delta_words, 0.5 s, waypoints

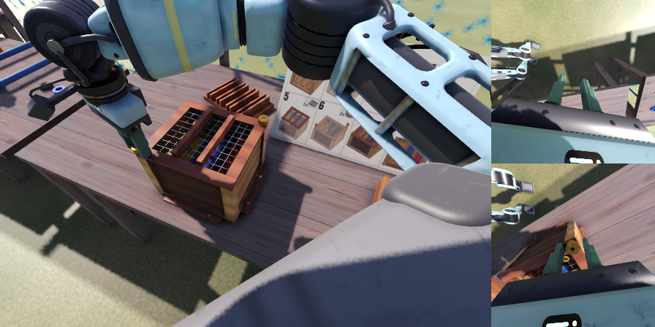R -214 316 295, 0 100 0, -79 0 61, 36. L -503 165 44, 1 100 1, -67 0 75, 30. Base. Head -29 52. Camera 480, 0 78 62, 100 0 0

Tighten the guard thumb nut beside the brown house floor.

R right 2 away 1 tipaway 0 close 18 L right 0 B500500500 E500500
